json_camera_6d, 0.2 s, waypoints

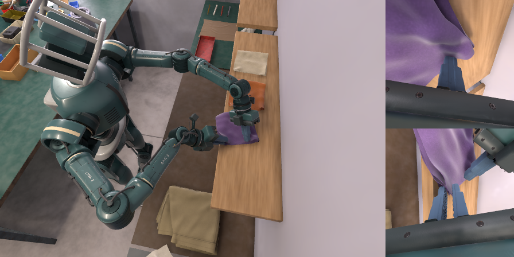R 124 49 857, 82 10 56, 51 -56 -65, 11. L 223 39 869, 23 89 39, 61 18 -77, 0. Base. Camera 1929, 0 -53 -85
{"right": {"position": [0.124, 0.049, 0.857], "rotation": [-0.244, -0.823, 0.513, 0.511, -0.559, -0.653], "gripper": 0.011}, "left": {"position": [0.223, 0.039, 0.869], "rotation": [0.759, -0.417, 0.499, 0.609, 0.184, -0.772], "gripper": 0.000}, "base": [0.000, 0.000, 0.000]}

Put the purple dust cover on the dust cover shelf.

{"right": {"position": [0.124, 0.049, 0.858], "rotation": [-0.243, -0.827, 0.507, 0.513, -0.553, -0.656], "gripper": 0.011}, "left": {"position": [0.224, 0.040, 0.871], "rotation": [0.752, -0.428, 0.501, 0.615, 0.183, -0.767], "gripper": 0.000}, "base": [0.000, 0.000, 0.000]}
